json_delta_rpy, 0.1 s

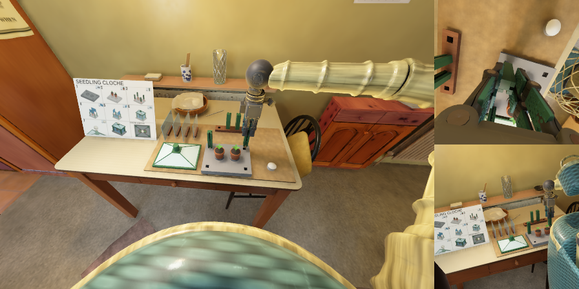R 622 -82 911, 0 0 -100, -100 -1 0, 21. Camera 130 7 1320, 69 7 -72, 9 -100 0

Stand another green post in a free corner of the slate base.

{"arm": {"position": {"x": 0.9, "y": 0.7, "z": -4.3}, "grip": 0.00}}
